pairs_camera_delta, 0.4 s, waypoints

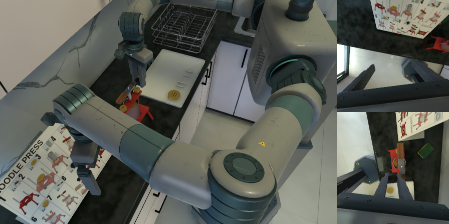R -116 -120 1055, 1 63 77, -78 -48 40, 29. L -184 152 731, 0 64 77, 6 -77 64, 128. Camera 1891, 0 -64 -77

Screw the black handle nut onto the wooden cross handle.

R: position x=-43 y=+10 z=-8 rotation rx=+0.0 ry=-0.3 rz=+0.3 grip=-4 | L: position x=+0 y=+1 z=+0 rotation rx=+0.1 ry=+0.0 rz=+0.0
